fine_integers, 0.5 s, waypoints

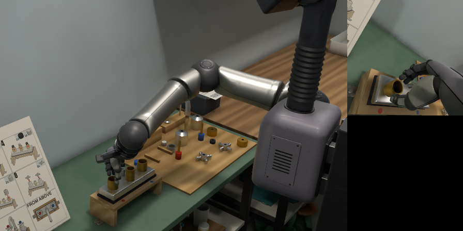R 479 116 125, 0 0 -100, 80 -60 0, 31, tips 12 18 105, 20 61 106, 5 63 105, -8 35 52. Base. Camera -210 1127 928, 41 -79 -45, -87 -49 7
47883,11626,12531,28069,14095,-3,3103,1235,1827,10474,1954,6098,10555,528,6284,10515,-839,3491,5237,0,0,0

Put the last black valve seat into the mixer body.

47579,9006,15575,28697,12790,-26,3022,1251,1777,10496,1950,6055,10550,528,6075,10508,-839,3388,5483,-22,9,0
